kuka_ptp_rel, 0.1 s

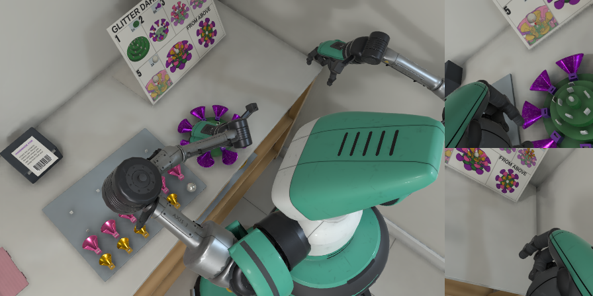R joints 105 103 -66 138 -92 80 -143, 388 -332 1032, -1 -1 -100, 100 -1 -1, 52, tips 15 1 125, 15 92 126, 6 43 74, -10 40 66, -22 39 59. L joints 131 26 -116 127 72 -84 121, 433 50 902, -1 1 -100, -93 -36 0, 11, tips 15 -28 124, 15 -66 126, 6 -43 74, -10 -40 66, -21 -39 60. Torso joints 189. Camera 27 384 1938, 31 -32 -89, -59 -80 8

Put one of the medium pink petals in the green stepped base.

R: PTP_REL {A1 0.08, A2 0.02, A3 0.09, A4 -0.04, A5 0.11, A6 0.07, A7 -0.06}
L: PTP_REL {A1 1.84, A2 6.14, A3 -2.54, A4 2.67, A5 -2.89, A6 7.09, A7 -10.47}
L: GRIP(11.2)
